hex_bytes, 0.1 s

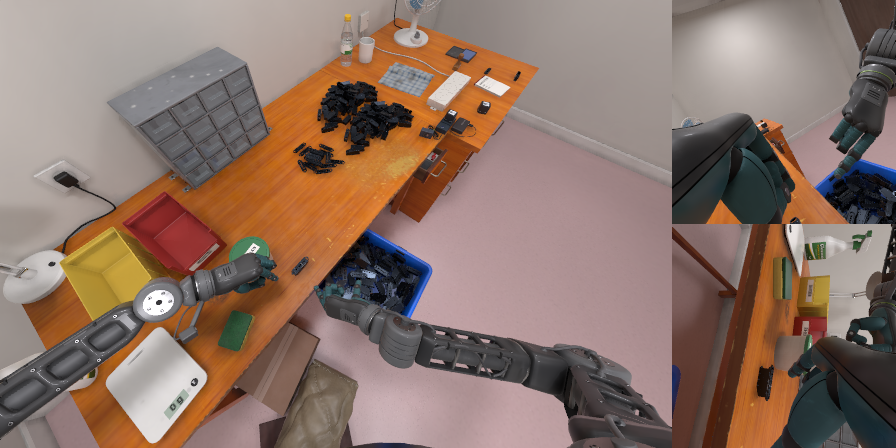R 4 628 126, -10 62 78, -99 0 -12, 72, tips 15 -12 123, 15 106 124, 6 44 74, -10 40 67. L -156 559 133, 47 87 12, -71 46 -53, 0, tips 21 -44 80, 17 -48 125, 6 -43 74, -10 -40 66. Base. Head -9 63. Camera 1474, 0 89 45, 100 0 0

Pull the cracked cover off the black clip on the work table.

8008008008008008003FE800800800800800800800800800800800800800800800800800800FFF80080080080080080080080080080080080089474A8D3800800
